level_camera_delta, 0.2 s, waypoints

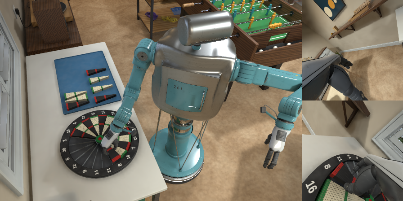R -178 1088 620, 2 100 -2, -78 0 -63, 17, tips 16 25 124, 16 68 125, 7 44 63. L 514 878 498, 0 100 0, 31 0 95, 96, tips 15 12 123, 21 -106 124, 4 -106 125. Base. Camera 1149, 2 74 67, 100 -3 0

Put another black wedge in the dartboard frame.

R498514504492500493485t500508498i501492498m500500500 L500500501 B499500500
